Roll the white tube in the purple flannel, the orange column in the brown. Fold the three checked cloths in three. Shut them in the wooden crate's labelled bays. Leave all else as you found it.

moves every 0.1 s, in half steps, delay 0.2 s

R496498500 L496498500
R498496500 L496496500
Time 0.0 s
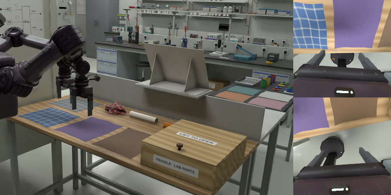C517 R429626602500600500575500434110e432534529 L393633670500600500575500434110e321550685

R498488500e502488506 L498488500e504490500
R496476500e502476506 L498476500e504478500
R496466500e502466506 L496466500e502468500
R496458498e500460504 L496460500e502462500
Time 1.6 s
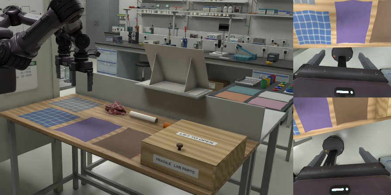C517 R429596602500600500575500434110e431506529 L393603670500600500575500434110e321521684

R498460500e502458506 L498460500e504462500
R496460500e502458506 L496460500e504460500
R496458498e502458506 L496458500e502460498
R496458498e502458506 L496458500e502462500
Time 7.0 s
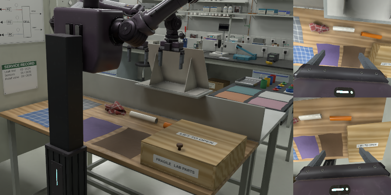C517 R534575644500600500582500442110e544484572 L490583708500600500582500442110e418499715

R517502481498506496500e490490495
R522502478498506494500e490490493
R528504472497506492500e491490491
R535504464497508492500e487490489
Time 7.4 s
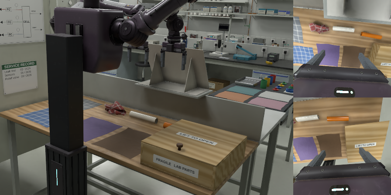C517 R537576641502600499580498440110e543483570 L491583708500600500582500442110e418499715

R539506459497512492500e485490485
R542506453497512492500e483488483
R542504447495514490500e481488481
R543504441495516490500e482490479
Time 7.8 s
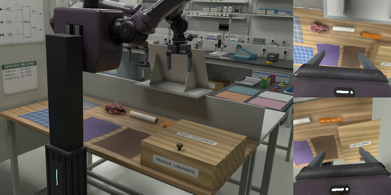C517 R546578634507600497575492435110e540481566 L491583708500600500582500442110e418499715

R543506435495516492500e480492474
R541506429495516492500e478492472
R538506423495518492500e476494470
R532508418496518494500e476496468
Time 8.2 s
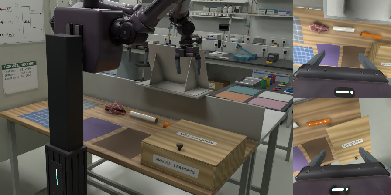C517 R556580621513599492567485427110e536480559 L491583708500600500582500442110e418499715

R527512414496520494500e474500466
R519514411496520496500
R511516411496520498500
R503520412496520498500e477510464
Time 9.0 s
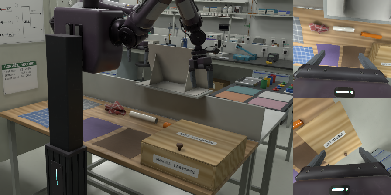C517 R566587584514598483542479412110e523481541 L491583708500600500582500442110e418499715

R475560458505480510500e496520480
R473560462507474511500e496520480
R469556464507474511500e495518482
R466552465507476509500e495516484
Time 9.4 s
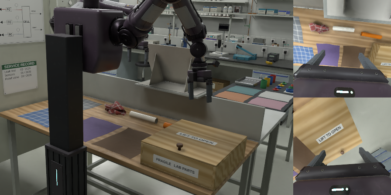C517 R561600572508599487550484415110e519485534 L491583707500600500582500442110e418499715

R466550467508478507500e495516484
R466546469506480504500e495516484
R464542471506482502500e493516485
R466538475506484502500e495514488
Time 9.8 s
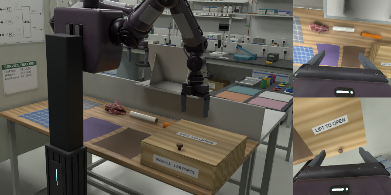C517 R555612565503600494566493425110e517489530 L491583708500600500582500442110e418499715

R468532478504484502500e497514490
R469528480504486502500e497514490
R471524484504490502500e499512492
R475520486502492500500e500510494
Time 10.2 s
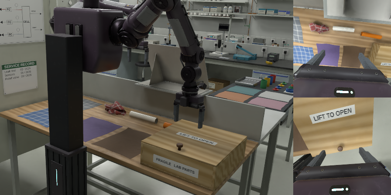C517 R548621559501600498576498435110e515492527 L491583708500600500582500442110e418499715

R479516488500492500500e500508494
R483512491502494500500e500508496
R486506493502496500500e498506498
R492502495500498500500
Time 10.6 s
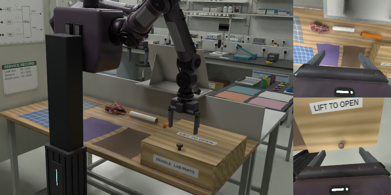C517 R543626556500600500580499441110e515494526 L491583708500600500582500442110e418499715

hold
hold
hold
hold
R496498500
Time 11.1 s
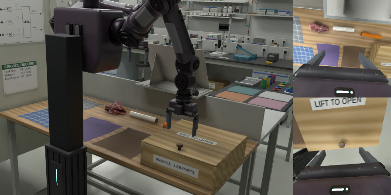C517 R542627555500600500582500442110e514494525 L491583708500600500582500442110e418499715

R494496500
hold
hold
R496502500500500500496
R496506498
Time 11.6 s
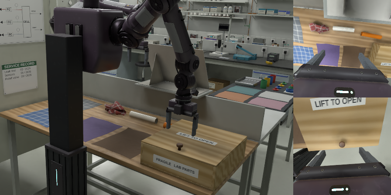C517 R542627555500600500582500442110e514494525 L491583708500600500582500442110e418499715

R498512498
R498518500
R498524500
R498526500
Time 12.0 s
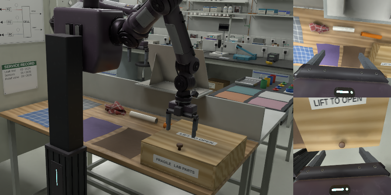C517 R542629555500600500582500442110e515495525 L491583708500600500582500442110e418499715

R498528498500500500496
R498526498500500500496
R498528500500500500496
R496530500500500498496
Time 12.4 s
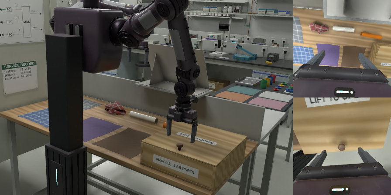C517 R542636555500600500581500442102e520499525 L491583708500600500582500442110e418499715

R496532500500500498496
R498530500500500500496
R498522500500500500496
R498514500500500500496
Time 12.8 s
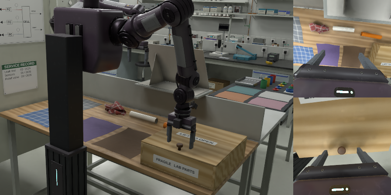C517 R542643555500600500582500442094e525504526 L491583708500600500582500442110e418499715

R496506500500500500496
R496500498500500500496
R496498498500500500496
R498498500500500500496
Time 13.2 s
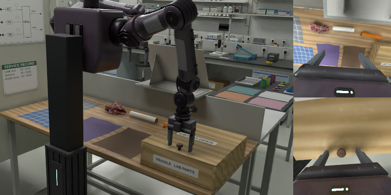C517 R542646555500600500581500442086e528507527 L491583708500600500582500442110e418499715

R498498500500500498496
R498498500500500498496
R496498500500500500496
R496498500500500500496
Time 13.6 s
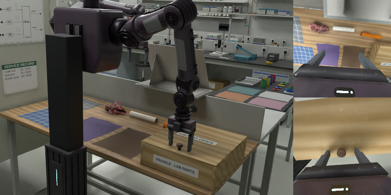C517 R542646555500600500581500442078e528507527 L491583708500600500582500442110e418499715

R498498500500500500496
R498498498500500500496
R498500498500500500496
R496500500500500500496
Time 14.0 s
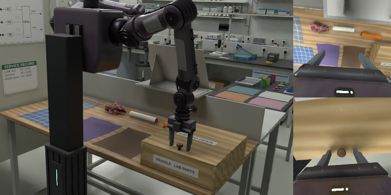C517 R542646555500600500581500442070e528507527 L491583708500600500582500442110e418499715

R496498500500500500496
R496498500500500500496
R498498500500500500496
R498498500500500500496
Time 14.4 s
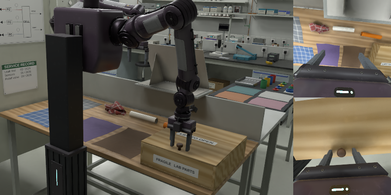C517 R542646555500600500581500442062e528507527 L491583708500600500582500442110e418499715

R498498500500500500496
R496498500500500498496
R496500500500500498496
R496500498500500500496
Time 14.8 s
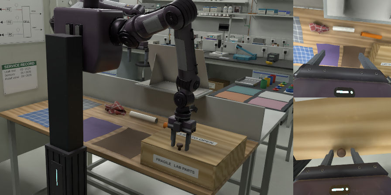C517 R542646555500600500581500442054e528507527 L491583708500600500582500442110e418499715

R498498498500500500496
R498498500500500500496
R498498500500500500496
R498498500500500500496
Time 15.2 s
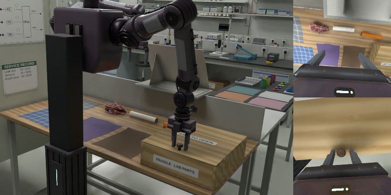C517 R542646555500600500581500442046e528507527 L491583708500600500582500442110e418499715

R496498500500500500496
R496498500500500500496
R496498500500500500496
R498500500500500500496
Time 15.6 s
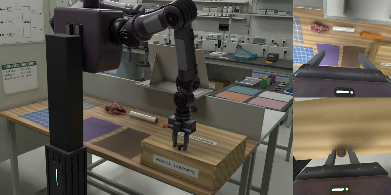C517 R542646555500600500581500442038e528507527 L491583708500600500582500442110e418499715

R498500500500500500496
R496498500500500498496
R496498498500500498496
R498498498
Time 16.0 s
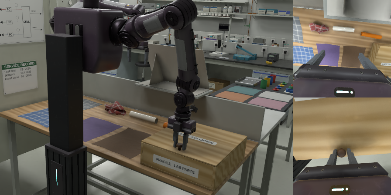C517 R542646555500600500581500442030e528507527 L491583708500600500582500442110e418499715

R500498496500500500496
hold
hold
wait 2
R500490498
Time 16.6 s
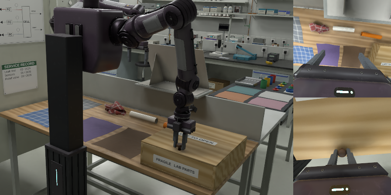C517 R542646555500600500582500442028e528507527 L490583708500600500582500442110e418499715

R500478498
R502464500498500500500e475482490
R504452502496500502500
R506440504
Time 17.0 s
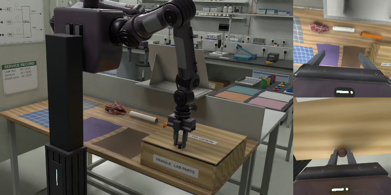C517 R542643555499600500582500442028e527505527 L491583708500600500582500442110e418499715

R507434509498500500500
R509430511496500500500
R511430513496500502500
R513432515
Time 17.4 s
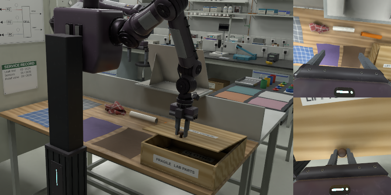C517 R543630557497600497582501442028e520499525 L490583708500600500582500442110e418499715

R515434517498500500500
R516434521496500500500
R518434523496500500500e490492499
R520436526498500500500
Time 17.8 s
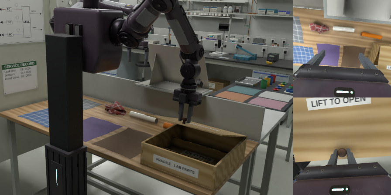C517 R546616561495600495582501442028e514493526 L490583708500600500582500442110e418499715

R522440528498500500500
R520448526498500500500
R518456523498500500500
R515468517
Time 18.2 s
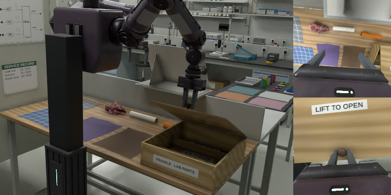C517 R550603567494600492582501442028e513491526 L490583708500600500582500442110e418499715

R511480511
R508488505500500498500
R504494502
hold
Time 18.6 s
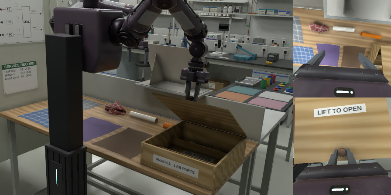C517 R552597570493599491582501442028e514491527 L490583708500600500582500442110e418499715

hold
R504492504
R505484510498500498500
R511476517
R514468523498500500500
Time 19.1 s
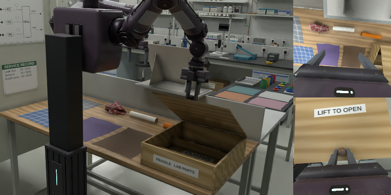C517 R553596571493599491582501442028e515491527 L490583707500600500582500442110e418499715

R520462530e522486524
R523458536498500500500e528480532
R527458540502500498500e522482528
R527460540504500496500e512476527
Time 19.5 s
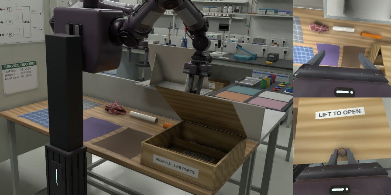C517 R556590575492599489582500442028e518489530 L491583707500600500582500442110e418499715

R529462542507500492500e508482523
R531464544509500493500e513494515
R531466544511500493500
R531468546511500493500
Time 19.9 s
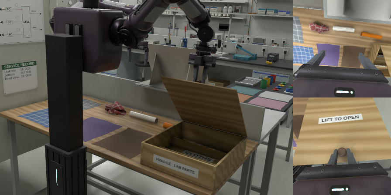C517 R562581584493599491582500442028e521485536 L490583708500600500582500442110e418499715

R533470547509500493500
R532472549509500493500
R532476549509500493500e518490527
R532478549508500495500e518488529
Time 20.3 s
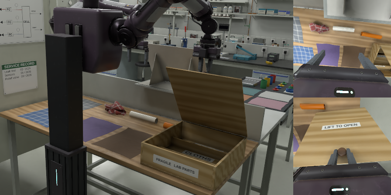C517 R568574593498600497582500442028e524485538 L490583707500600500582500442110e418499715

R534480549509500493500e524496526
R534482551509500493500e526502524
R534486551509500493500e526502526
R534488549508500495500
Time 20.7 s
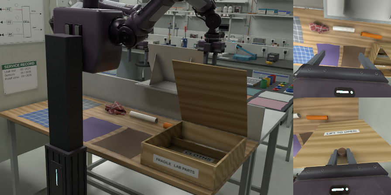C517 R576569604502600503582500442028e528483544 L490583708500600500582500442110e418499715

R534490549
R536492549500500500500
R536494551
R536496549498500500500
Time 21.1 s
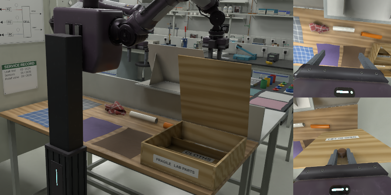C517 R583565615505600508582500442028e534483550 L490583708500600500582500442110e418499715

R535500547496500502500
R535502547
R535504547496500500500e525506574
R533506547e527512574
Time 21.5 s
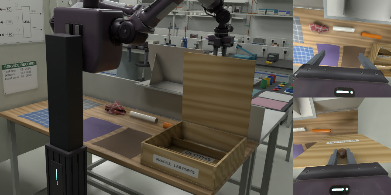C517 R591564626503600506582501442028e539480565 L490583708500600500582500442110e418499715

R531508540498500500500
R526508534498500500500
R516508523498500500500e517518547
R511506513498500500500e516518533
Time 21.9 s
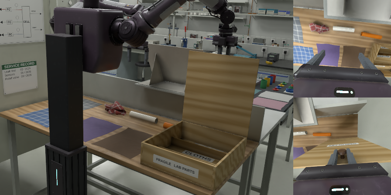C517 R599565636502600504582501442028e544481579 L491583708500600500582500442110e418499715

R504504504e508512523
hold
hold
hold
